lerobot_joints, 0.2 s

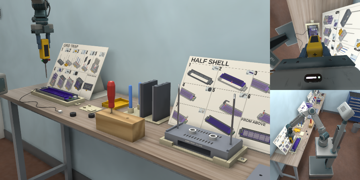R joints -133 -38 -118 108 -39 58 136, 531 -13 270, 0 0 -100, 97 -26 0, 42. Torso joints 590. Base. Camera -664 -1145 442, 87 42 -26, 43 -90 -1
{"j1.pos": -132.6, "j2.pos": -37.5, "j3.pos": -118.1, "j4.pos": 108.3, "j5.pos": -38.7, "j6.pos": 58.5, "j7.pos": 136.4, "grip.pos": 38, "t1.pos": 590.1, "forward.pos": 0.0, "left.pos": 0.0, "turn_left.pos": 0.0}

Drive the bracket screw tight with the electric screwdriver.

{"j1.pos": -137.1, "j2.pos": -40.2, "j3.pos": -120.4, "j4.pos": 105.6, "j5.pos": -40.5, "j6.pos": 58.5, "j7.pos": 138.7, "grip.pos": 29, "t1.pos": 590.2, "forward.pos": 0.0, "left.pos": 0.0, "turn_left.pos": 0.0}
